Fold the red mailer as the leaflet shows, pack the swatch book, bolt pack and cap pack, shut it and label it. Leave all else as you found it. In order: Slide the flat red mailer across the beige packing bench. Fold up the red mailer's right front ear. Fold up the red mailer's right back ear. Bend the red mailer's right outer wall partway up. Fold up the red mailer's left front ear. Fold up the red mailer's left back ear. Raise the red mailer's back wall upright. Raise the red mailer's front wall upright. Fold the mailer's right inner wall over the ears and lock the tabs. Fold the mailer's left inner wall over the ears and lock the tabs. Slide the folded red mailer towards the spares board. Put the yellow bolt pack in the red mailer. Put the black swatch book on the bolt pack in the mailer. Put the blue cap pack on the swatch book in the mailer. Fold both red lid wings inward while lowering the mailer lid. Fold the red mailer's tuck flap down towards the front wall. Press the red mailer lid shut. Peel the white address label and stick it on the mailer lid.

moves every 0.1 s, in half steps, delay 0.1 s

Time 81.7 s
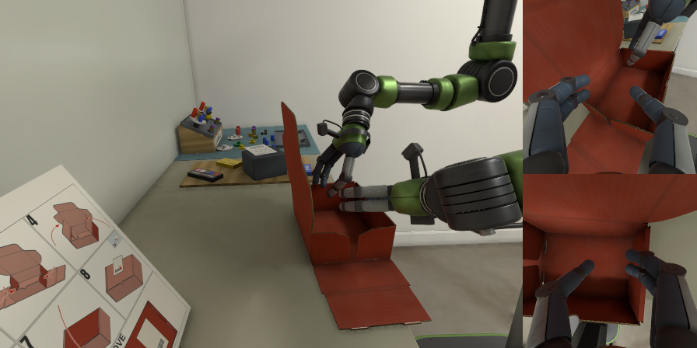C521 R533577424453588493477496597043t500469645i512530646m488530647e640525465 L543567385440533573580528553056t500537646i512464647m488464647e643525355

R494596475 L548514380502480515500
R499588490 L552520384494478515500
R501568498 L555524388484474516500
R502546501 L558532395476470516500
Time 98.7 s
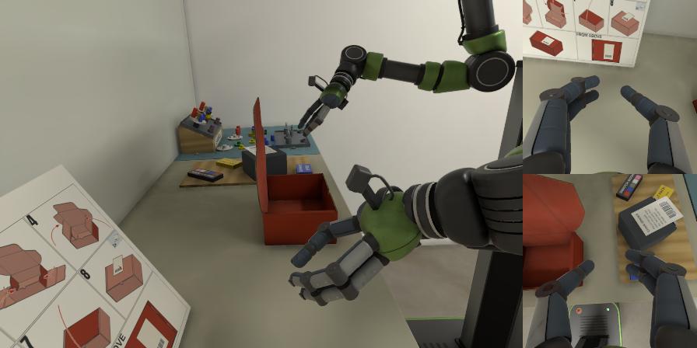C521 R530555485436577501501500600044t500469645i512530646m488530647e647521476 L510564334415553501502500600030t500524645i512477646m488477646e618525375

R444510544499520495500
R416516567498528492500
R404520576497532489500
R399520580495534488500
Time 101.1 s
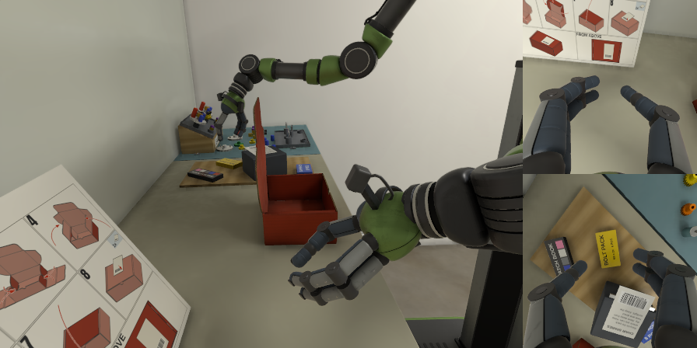C521 R468568534480596519568500573065t500458645i512541646m488540647e572510504 L510564334415553501502500600030t500524645i512477646m488477646e618525376

R503530499e497532501 Le500534500
R503534499e497536501 Le500538500
R503534499e497534501 Le500536500
R501526498e497528501 L503500499e498530499
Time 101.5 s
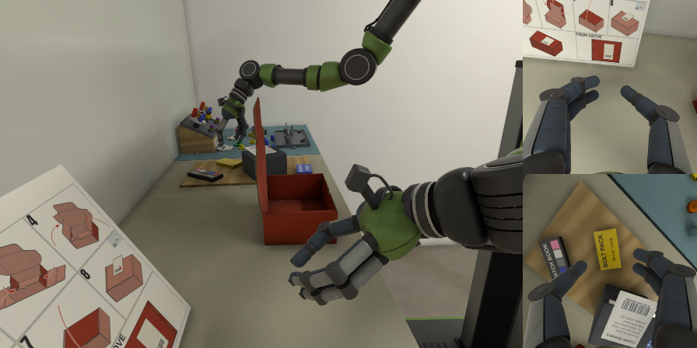C521 R468573534480596519568500573065t500458645i512541646m488540647e572514504 L510564334415553501502500600030t500524645i512477646m488477646e618530376

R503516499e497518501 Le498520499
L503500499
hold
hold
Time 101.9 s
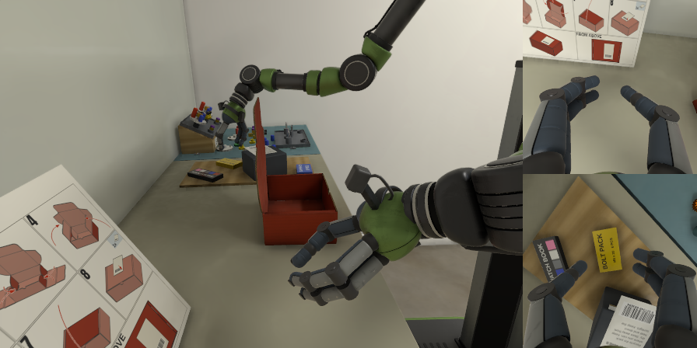C521 R468576534480596519568500573065t500458645i512541646m488540647e572519504 L510564334415553501502500600030t500524645i512477646m488477646e618534376

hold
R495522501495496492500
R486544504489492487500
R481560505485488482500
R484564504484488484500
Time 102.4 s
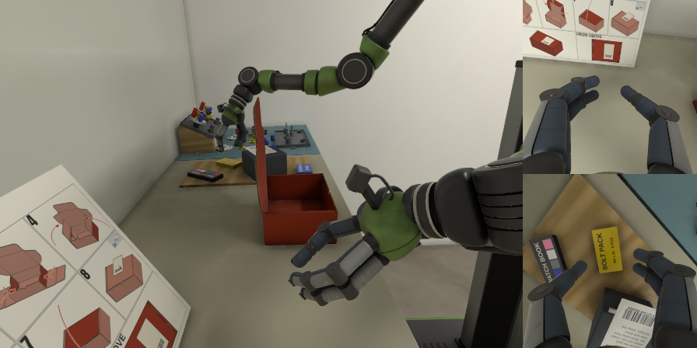C521 R467579534482597516567500574065t500458645i512541646m488540647e569516506 L510564334415553501502500600030t500524645i512477646m488477646e618534376

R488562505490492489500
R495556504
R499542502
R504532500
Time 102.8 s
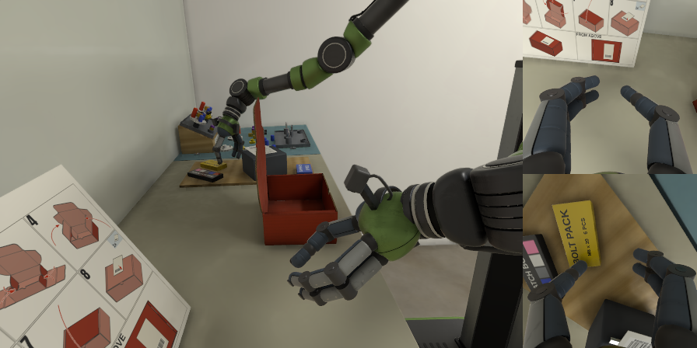C521 R464590535489599508563501578065t500459645i512541646m488541647e555503512 L510564334415553501502500600030t500524645i512477646m488477646e618533376

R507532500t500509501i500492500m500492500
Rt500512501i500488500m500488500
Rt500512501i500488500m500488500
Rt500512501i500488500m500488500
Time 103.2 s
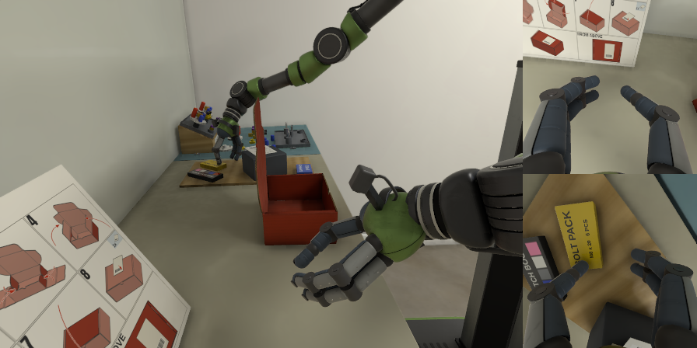C521 R463590534486599507562503578056t500462645i512535647m488535647e553500514 L511564333415553501502500600030t500524645i512477646m488477646e618533376

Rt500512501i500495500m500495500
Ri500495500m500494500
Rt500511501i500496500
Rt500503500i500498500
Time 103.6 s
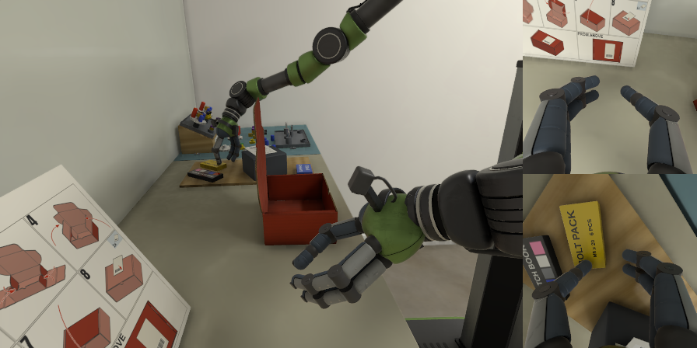C521 R463590534486599506562504578043t500465645i512525647m488525647e553500514 L510564333415553501502500600030t500524645i512477646m488477646e618534376

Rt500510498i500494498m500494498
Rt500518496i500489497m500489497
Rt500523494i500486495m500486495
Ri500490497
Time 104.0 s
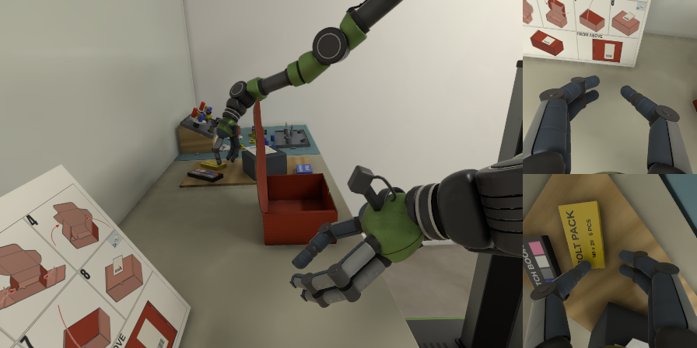C521 R463590534486599506562505578036t500465644i512519645m488518645e553500514 L510564333415553501502500600030t500524645i512477646m488477646e618534376

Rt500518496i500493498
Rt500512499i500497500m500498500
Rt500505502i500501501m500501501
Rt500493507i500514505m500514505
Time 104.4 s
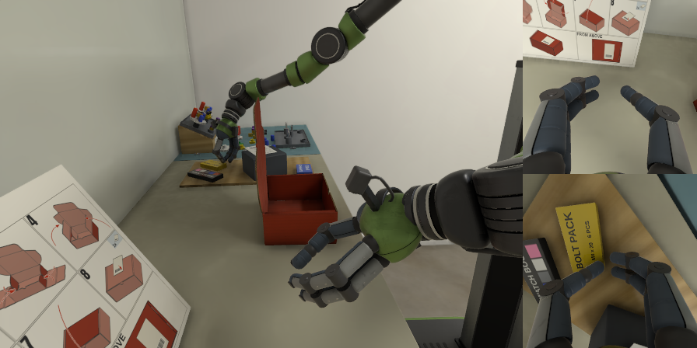C521 R463591535487599507563502578005t500486638i512508642m488508642e553499514 L510564333415553501502500600030t500524645i512477646m488477646e618534376

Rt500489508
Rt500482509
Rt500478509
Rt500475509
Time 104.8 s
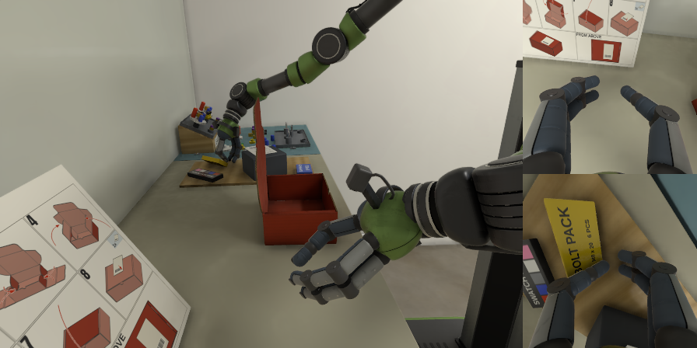C521 R464591536488599508563501578014t500490640i512521647m488521647e553499514 L510563334415553502502500600030t500524645i512477646m488477646e618534376

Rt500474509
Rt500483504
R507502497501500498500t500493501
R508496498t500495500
